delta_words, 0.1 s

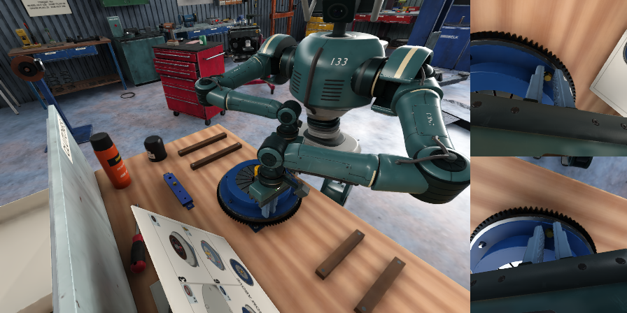R 151 503 598, 1 100 1, 92 -1 -38, 16. L 71 504 398, -1 100 -1, -78 -2 -62, 16. Base. Camera 593, -3 60 80, 100 5 0

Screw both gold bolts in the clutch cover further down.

R right 0 cw 4 L left 1 cw 4 B500500500
